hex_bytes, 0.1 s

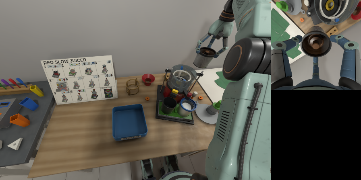R 395 313 528, 1 100 0, -49 0 87, 83, tips 0 -49 146, 44 25 146, -43 24 147. Base. Head -8 51. Camera 644, 0 78 63, 100 0 0

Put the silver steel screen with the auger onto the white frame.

85E7FA79D7FD7F182D851800800800800800800800800800800800800800800
